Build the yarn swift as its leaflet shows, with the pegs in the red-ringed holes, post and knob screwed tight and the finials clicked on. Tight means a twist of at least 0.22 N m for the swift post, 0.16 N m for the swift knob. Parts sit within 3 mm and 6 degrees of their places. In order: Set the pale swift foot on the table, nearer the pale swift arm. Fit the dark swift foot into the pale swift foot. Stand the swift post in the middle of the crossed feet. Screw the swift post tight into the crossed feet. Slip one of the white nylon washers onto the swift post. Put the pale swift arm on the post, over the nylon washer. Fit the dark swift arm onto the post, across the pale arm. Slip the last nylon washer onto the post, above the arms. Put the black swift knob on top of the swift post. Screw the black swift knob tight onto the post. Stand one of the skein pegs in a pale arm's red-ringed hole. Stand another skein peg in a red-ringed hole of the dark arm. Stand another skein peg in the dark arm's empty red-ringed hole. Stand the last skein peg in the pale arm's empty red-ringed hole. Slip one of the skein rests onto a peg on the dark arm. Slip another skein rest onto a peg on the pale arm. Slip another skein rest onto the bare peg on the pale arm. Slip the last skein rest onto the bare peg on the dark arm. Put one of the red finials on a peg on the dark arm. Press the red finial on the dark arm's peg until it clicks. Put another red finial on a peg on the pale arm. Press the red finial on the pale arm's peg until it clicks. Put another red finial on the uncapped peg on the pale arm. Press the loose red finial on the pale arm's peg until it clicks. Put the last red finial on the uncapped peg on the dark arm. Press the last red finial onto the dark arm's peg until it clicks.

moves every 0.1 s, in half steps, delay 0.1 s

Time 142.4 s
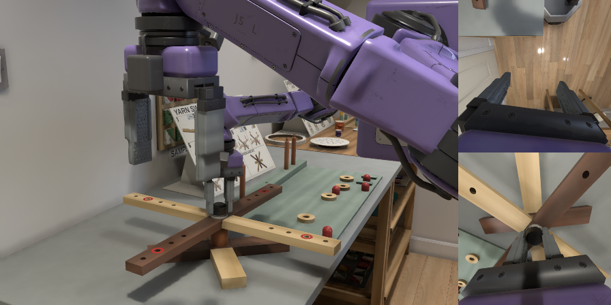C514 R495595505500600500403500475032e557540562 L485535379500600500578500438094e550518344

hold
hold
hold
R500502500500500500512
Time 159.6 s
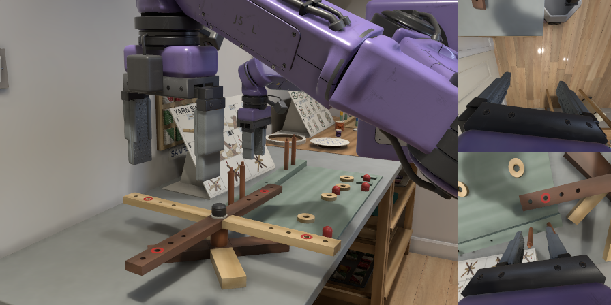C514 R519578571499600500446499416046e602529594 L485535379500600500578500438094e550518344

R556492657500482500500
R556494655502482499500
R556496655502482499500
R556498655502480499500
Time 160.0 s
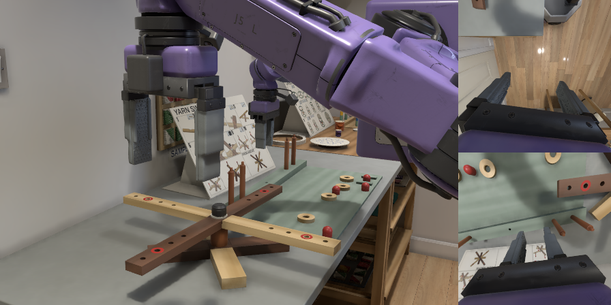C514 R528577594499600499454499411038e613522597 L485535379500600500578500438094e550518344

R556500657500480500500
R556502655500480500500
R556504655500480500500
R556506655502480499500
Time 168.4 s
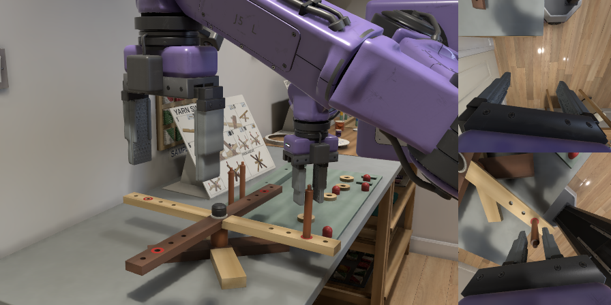C514 R540579477500600500595500531038e556542557 L485535379500600500578500438094e550518344

hold
hold
hold
R500482500e494492500
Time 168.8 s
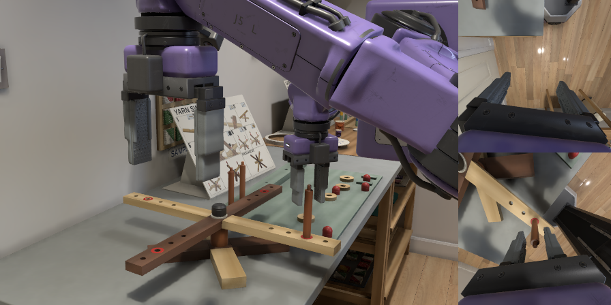C514 R539579477500600500595500531038e556542557 L485535379500600500578500438094e550518344

R499462504500502500500e487476504
R491442528500510500500e487454527
R481432558500520500500e499442552
R472444596500532500500e526450582
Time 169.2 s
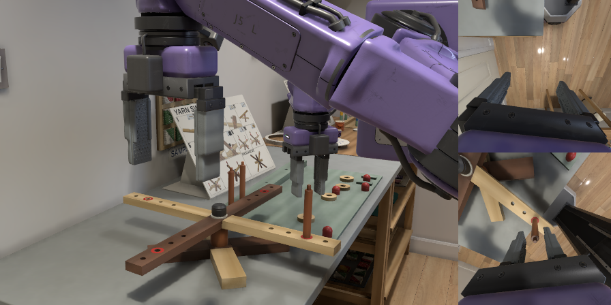C514 R539573479500600500596500528038e554537560 L485535379500600500578500438094e550518344

R463460623500542500500e552460599
R458480641500548500500e574474605
R454490651500552500500e587482600
R453496653502554499500e591484592
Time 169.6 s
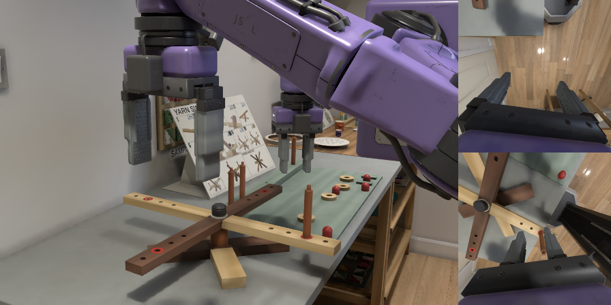C514 R533568498500600499600500506038e563532575 L485535380500600500578500438094e550518344

R453500653502554499500e594486581
R455504653502554499500e591486569
R455508653502554499500e588488558
R455512653502554499500e583490549
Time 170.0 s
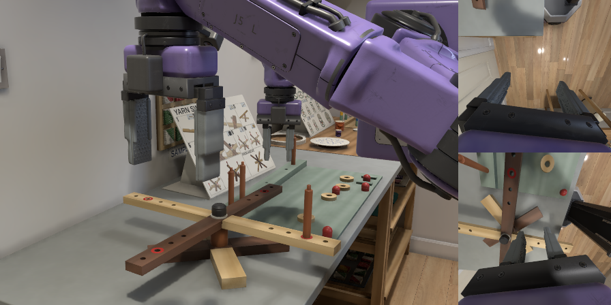C514 R527568518500600499598500482038e574531583 L485535379500600500578500438094e550518344

R453516653502554499500e576494538
R455522653500552500500e567496528
R454526651500552500500e557496523
R454532651502552499500e547500518
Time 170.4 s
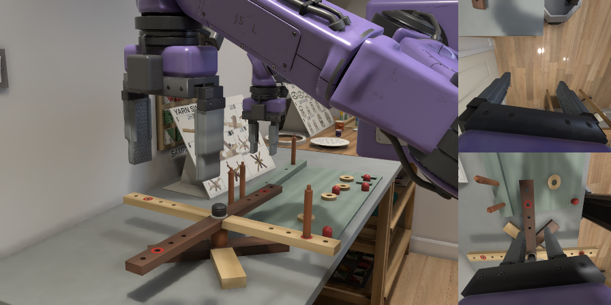C514 R520571543500600499588499453038e588530591 L485535379500600500578500438094e550518344

R456534650502552501500e536502510
R456538648502552501500e526506505
R458540641502550501500e515506502
R464538619501542502500e508508500
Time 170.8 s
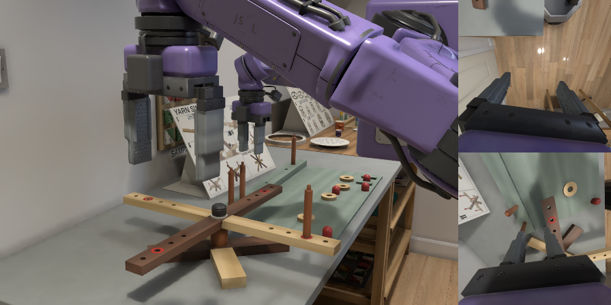C514 R513576565500600500573499431038e592530592 L485535379500600500578500438094e550518344

R472532591501532502500
R483520557501520502500
hold
hold
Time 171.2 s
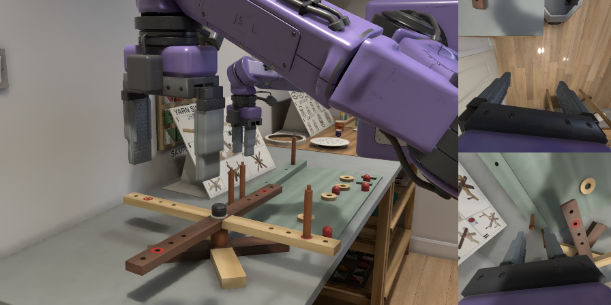C514 R510580577500600499562500422038e593531592 L485535380500600500578500438094e550518344

hold
hold
R500516500
R500532500
R500554500
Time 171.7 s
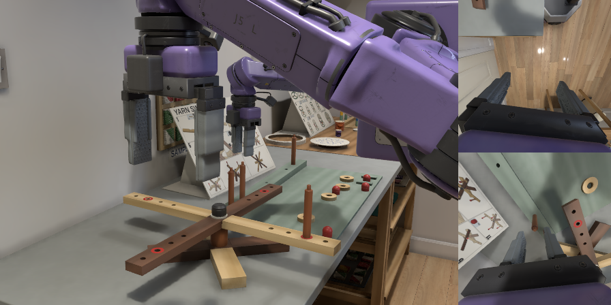C514 R510581577499600500562500422038e593531592 L485535379500600500578500438094e550518344

R500568500e500530487
R500568500e500532485
R501560502
R500540500
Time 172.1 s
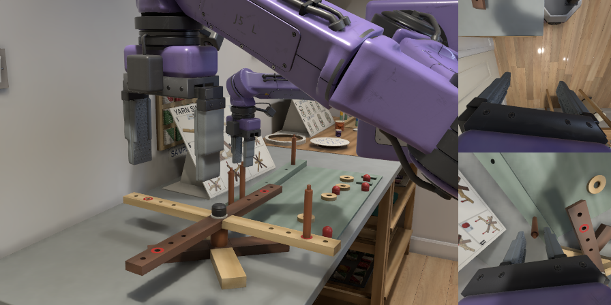C514 R510590577500600500562500422038e593535590 L485535379500600500578500438094e550518344

R500522500500500500500
hold
R500502500500500500462
hold
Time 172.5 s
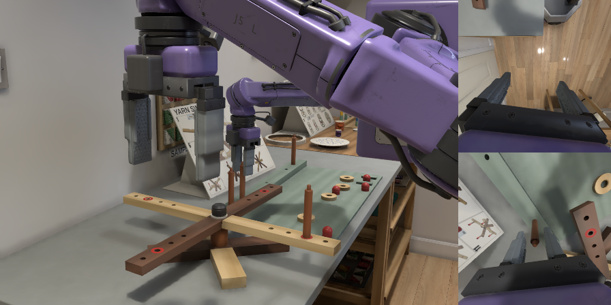C514 R510594577500600500562500422038e593536589 L485535379500600500578500438094e550518344

hold
hold
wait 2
R500482500
R502460499
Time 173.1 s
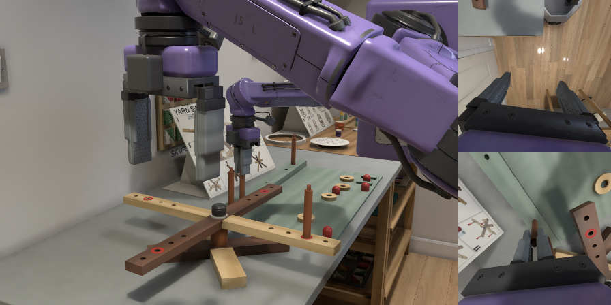C514 R510594577500600500562500422015e593536589 L485535379500600500578500438094e550518344

R505426490500494500500
R512406478500488500500e500466515
R523406452500474500500e502468514
R534420430500462500500e505476511
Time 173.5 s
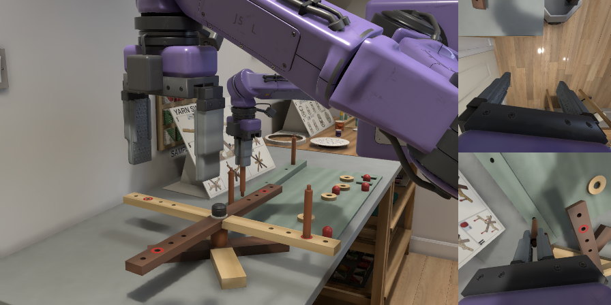C514 R510586576499600500564500423015e593533591 L485535380500600500578500438094e550518344

R543436412499452498500e507482508
R547448405499448498500e504486507
R551462402499446498500e501490504
R549476402499446498500e498500501
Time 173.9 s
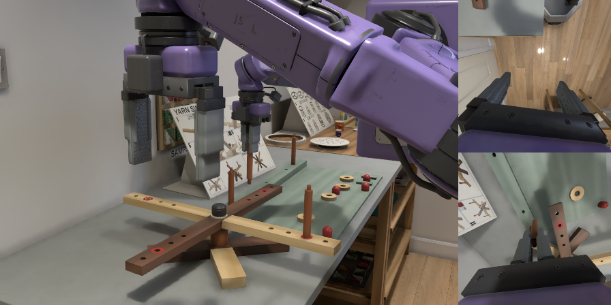C514 R516574563499600500580501440015e595529593 L485535379500600500578500438094e550518344

R540492417500454500500
R531502435500464500500
R519506459
hold
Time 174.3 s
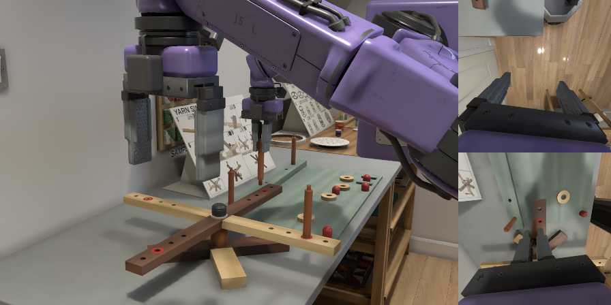C514 R522572551499600500592501460015e594530592 L485535379500600500578500438094e550518344

hold
hold
hold
R502500499
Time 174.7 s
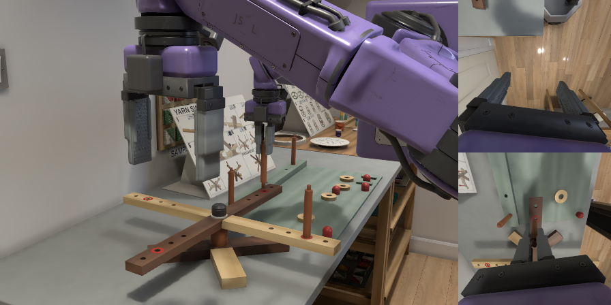C514 R523573549499600500593501463015e594530592 L485535379500600500578500438094e550518344

hold
R502506499
R504514499
R504524499
R504530499
R502530499500498500500
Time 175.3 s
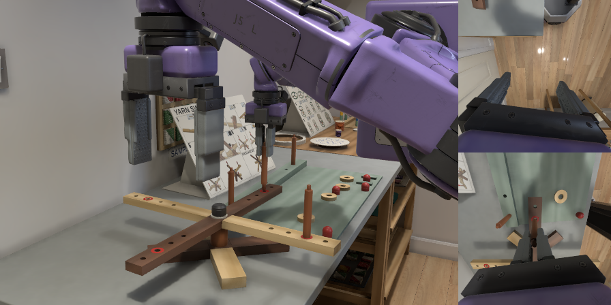C514 R523574549499600500593501463015e595531592 L485535379500600500578500438094e550518344

R500528500
R500520500
R500512500
hold
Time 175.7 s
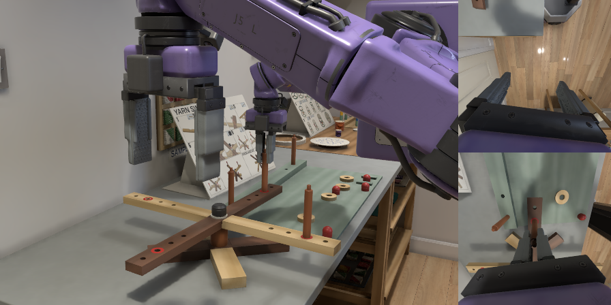C514 R523579549500600500593500463015e595533592 L485535379500600500578500438094e550518344

hold
hold
R500500500500500500524
hold
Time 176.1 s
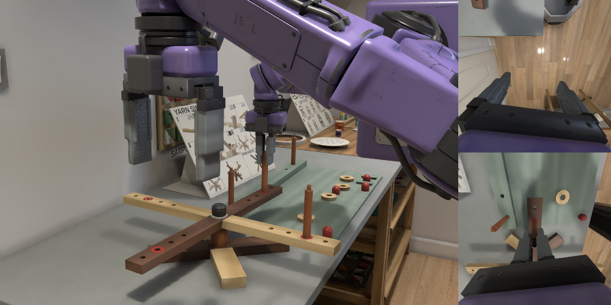C514 R523579549499600500593501463026e596533592 L485535379500600500578500438094e550518344

hold
hold
hold
hold
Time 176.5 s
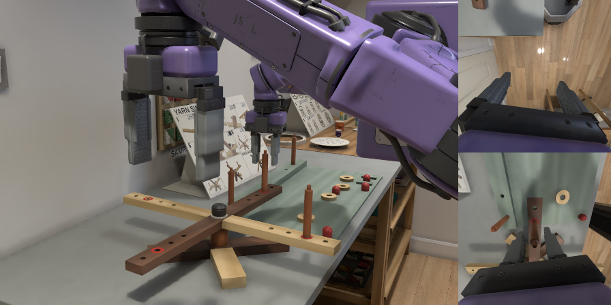C514 R523579549499600500593501463039e595533592 L485535379500600500578500438094e550518344

R500484500e498498501
R498464501500502500500e494490502
R484436509500508500500e481474506
R468420518500516500500e468462505
R441444534500528500500e456472498
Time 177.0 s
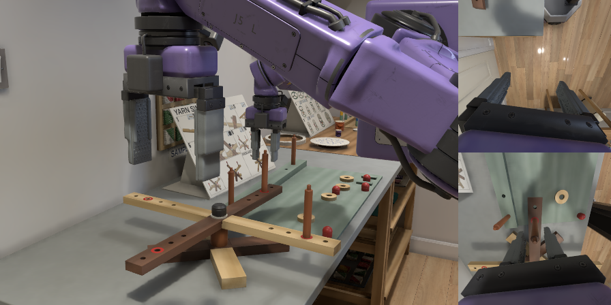C514 R522574550499600500592501462039e593530592 L485535379500600500578500438094e550518344

R419484544499536498500e449492488
R407532552499542498500e445514476
R407562552499542498500e449530469
R421568544500536500500
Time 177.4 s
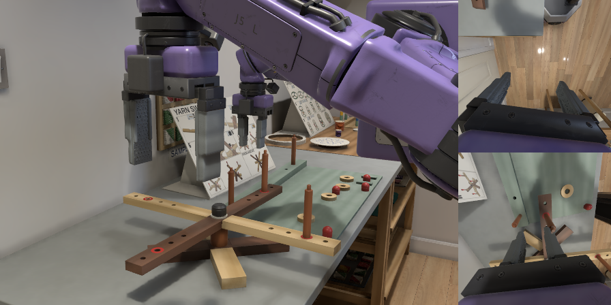C514 R513570555500600500586500449039e588529591 L485535379500600500578500438094e550518344

R441560534501528502500
R464540521501518502500
R481522512
hold
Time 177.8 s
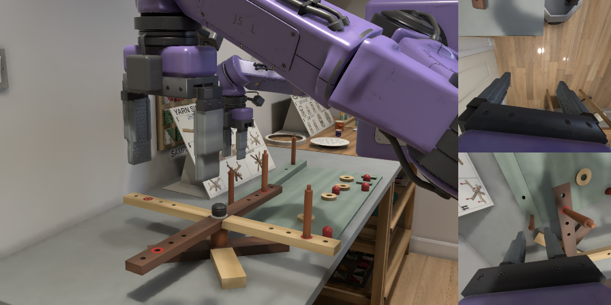C514 R502579561501600499576499435039e582533587 L485535379500600500578500438094e550518344

hold
hold
hold
R500516500
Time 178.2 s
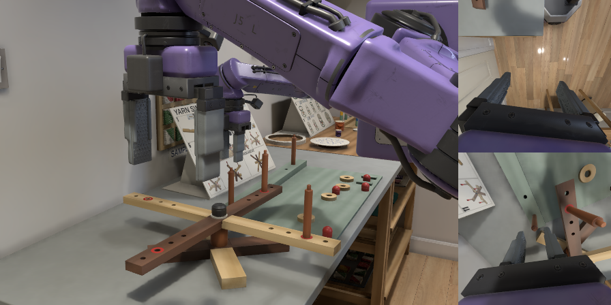C514 R502580561500600500575500434039e581533587 L485535379500600500578500438094e550518344

R501532502
R501554502e507528490
R501568502e509534487
R500568500e508534485
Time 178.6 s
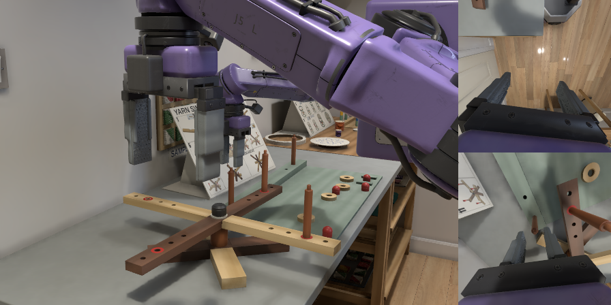C514 R502586562500600499575500434039e582536585 L485535379500600500578500438094e550518344

R502560499e507528488
R502540499
hold
hold
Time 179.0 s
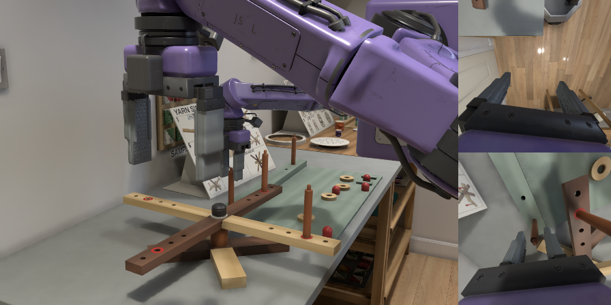C514 R502593562500600499575499434039e583539584 L485535379500600500578500438094e550518344

R500502500502500499462
hold
hold
hold
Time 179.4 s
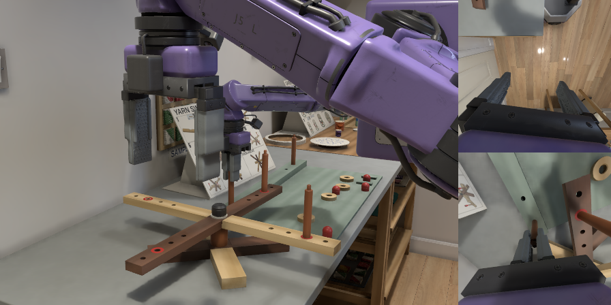C514 R502594562500600500575500434014e583540584 L485535379500600500578500438094e550518344

hold
hold
R500482500
R499462498
R496430493e491472511
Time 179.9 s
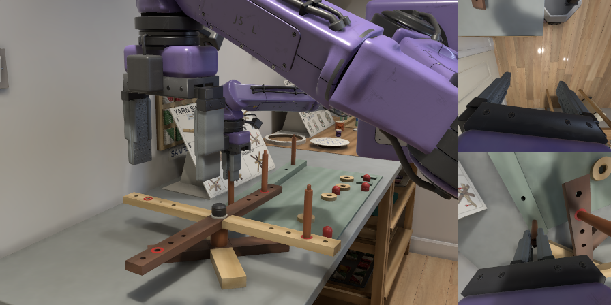C514 R502592561500600500575500434014e582539584 L485535380500600500578500438094e550518344

R491408482500498500500e480464510
R478404454498492501500e460464497
R463414423500486500500e438468481
R451430398500480500500e420474463
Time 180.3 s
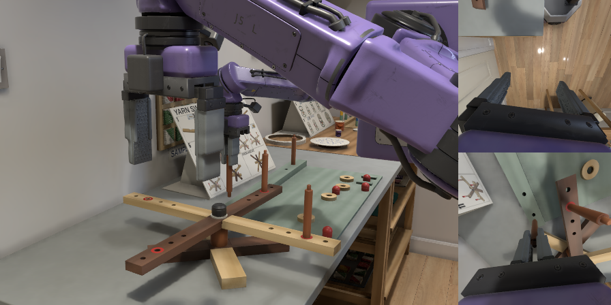C514 R499579557500600500577500436014e578534585 L485535380500600500578500438094e550518344

R443442383500478500500e410476449
R441452378500478500500e409480439
R440458374500478500500e408480429
R440468374500478500500e412482421
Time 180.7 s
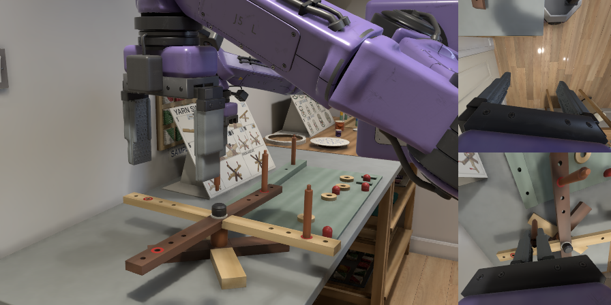C514 R491571539500600500583500445014e564531577 L485535379500600500578500438094e550518344

R441474376499478502500e420484417
R450484394499480502500e434488425
R461490418499484502500e453494439
R477496448
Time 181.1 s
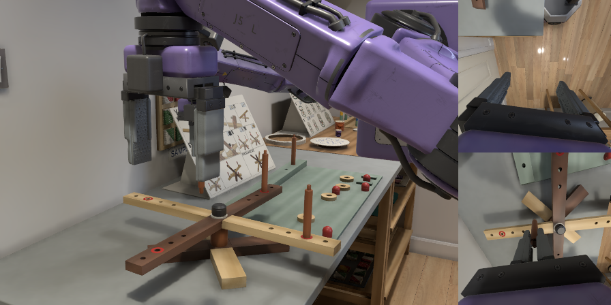C514 R483568524500600500588500453014e555529568 L485535379500600500578500438094e550518344

hold
hold
hold
hold
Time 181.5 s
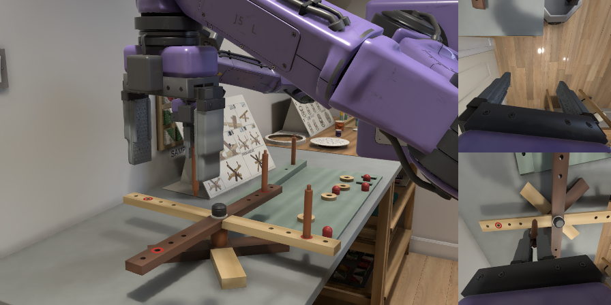C514 R481568519500600500590500456014e551528563 L485535380500600500578500438094e550518344

hold
B500500504
B500500516
B500500534
R499498496 L501500498 B500500552
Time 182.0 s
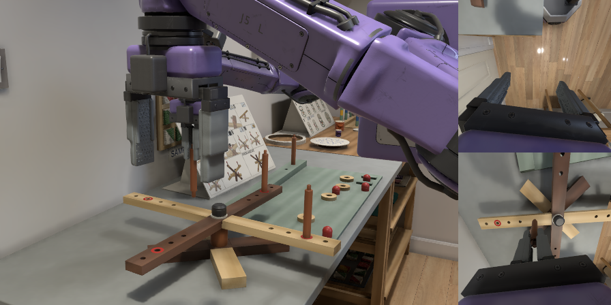C514 R479568515500600499591500459014e547528561 L488535375500600499581500441094e555518342

L502500493 B500500564
R500498494 B500500571
L503500497 B500500571
B500500566
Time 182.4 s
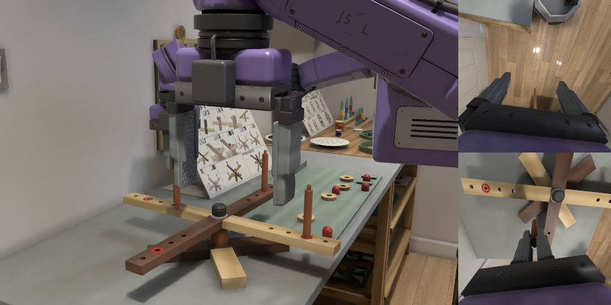C514 R471568491500600500597500477014e530528549 L507535355500600500590500457094e579518336

B500500554
B500500539
L499500502 B499500520
R499500504 L497500503
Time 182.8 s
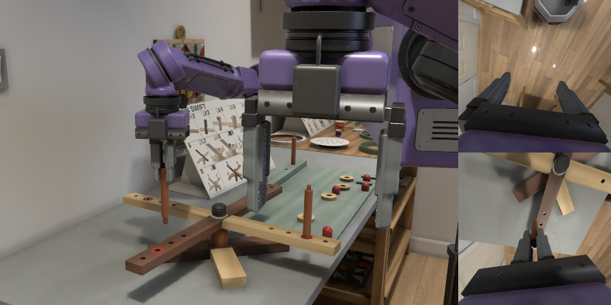C514 R469568476500600500599500489014e521528541 L520535346500600500595500468094e593518335

hold
L497498505
hold
hold
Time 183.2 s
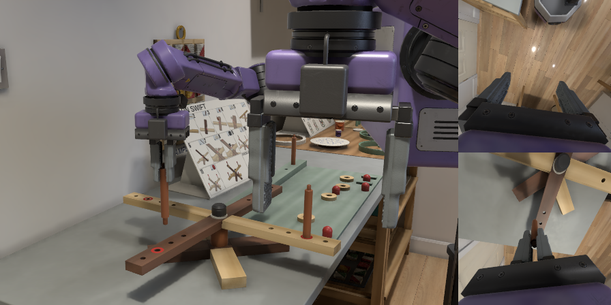C514 R469568476500600499599500489014e520528541 L520535346500600500595500468094e594518335

hold
hold
hold
R499502488500498500500
R497504470500494500500
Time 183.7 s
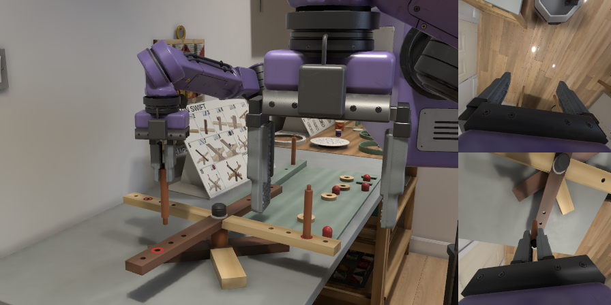C514 R469568476500600499599500489014e520528541 L520535346500600500595500468094e594518335

R493512440500490500500
R491520419500488500500e492504423
R489526420500488500500e495508420
R493526433501490502500e499510432
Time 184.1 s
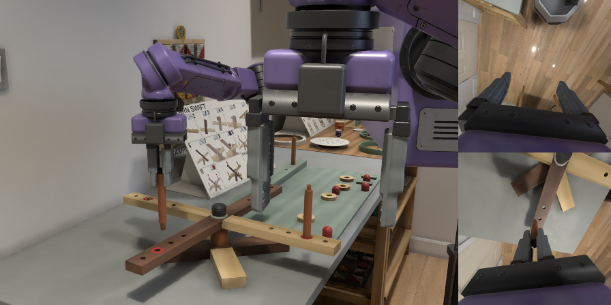C514 R468569468501600500600499493014e519528531 L520535346500600500595500468094e594518335

R496518457
hold
hold
hold
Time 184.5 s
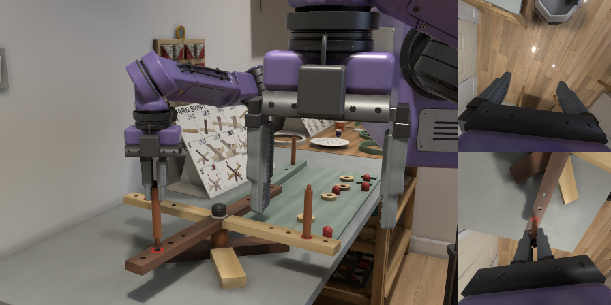C514 R467572461500600500600500497014e519529526 L520535346500600500595500468094e594518335

hold
hold
R499508498499500498500
R499516498
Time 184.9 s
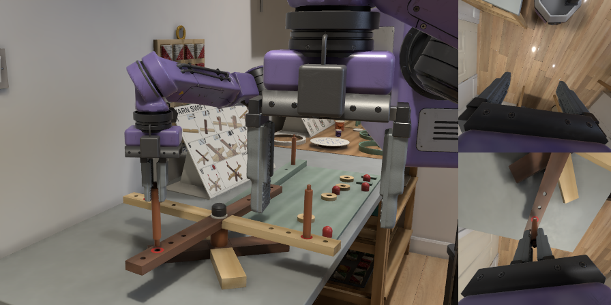C514 R467572461500600500600500497014e519529526 L520535346500600500595500468094e594518335

R500524500
R500530500
R500530500
R500528500
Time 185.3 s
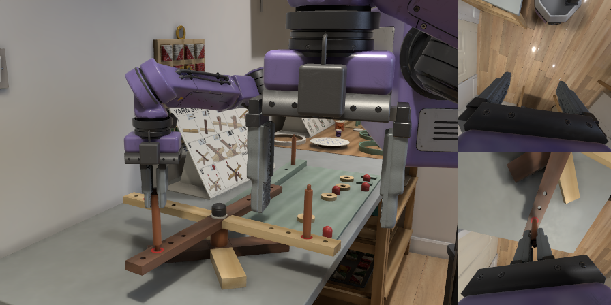C514 R467576461501600500600499497014e520530525 L520535346500600500595500468094e594518335

R500520500
hold
hold
hold
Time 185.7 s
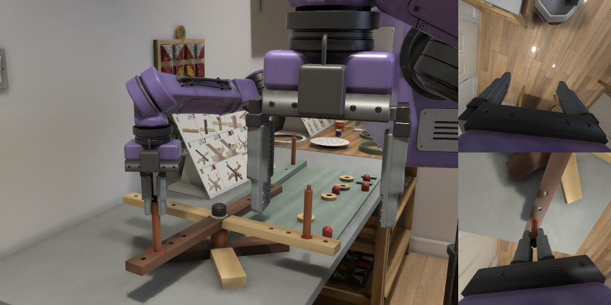C514 R467579461500600500600500497014e520531525 L520535346500600500595500468094e594518335

hold
R501500502500498500524
hold
hold
R500500500
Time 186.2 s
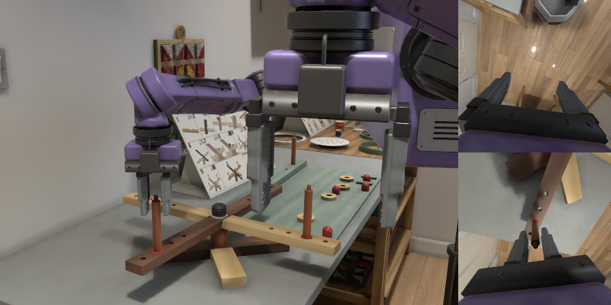C514 R467579461500600500600500497039e520531526 L520535346500600500595500468094e594518335

hold
hold
R500482500e500498500
R502462506500502500500e495490506
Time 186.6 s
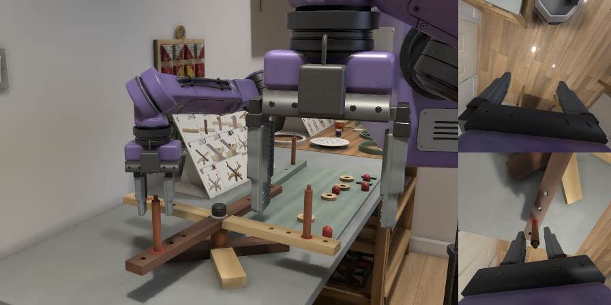C514 R467579461500600500600500498038e520531525 L520535346500600500595500468094e594518335

R510438526500508500500e495482533
R523426556500516500500e495476568
R537438591500526500500e504482607
R552460620500534500500e519492636
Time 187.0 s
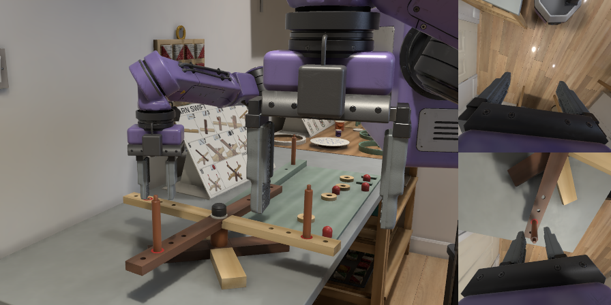C514 R469569466500600499600500492038e519528533 L520535346500600500595500468094e594518335

R560480641499540498500e534498651
R564492648499542498500e549498654
R567498651499544498500e561494651
R567500651501544498500e573492643
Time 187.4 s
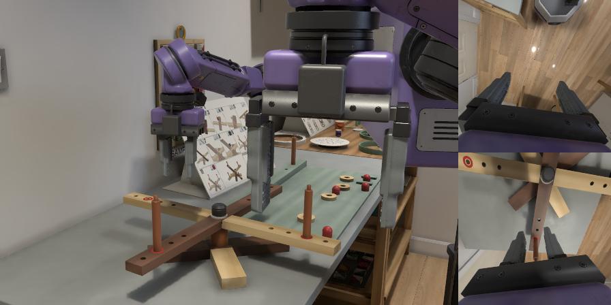C514 R476567484499600499597501474038e523528550 L520535346500600500595500468094e594518335

R567502651501544498500e584488638
R567500651501542498500e594484629
R568502653501542498500e604480622
R568500653501544498500e615474614
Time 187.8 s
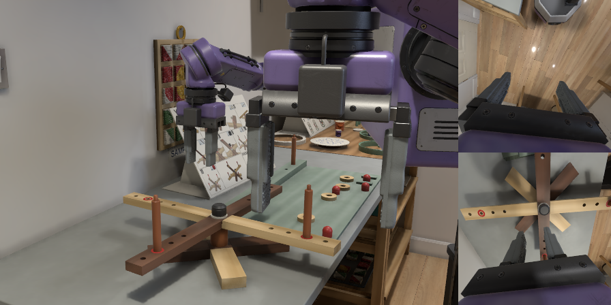C514 R487567509499600499587501451038e539527575 L520535346500600500595500468094e594518335

R568500653501544498500e623468606
R567500651501544498500e630462595
R565500652501544498500e637456585
R565502652499544498500e642446571
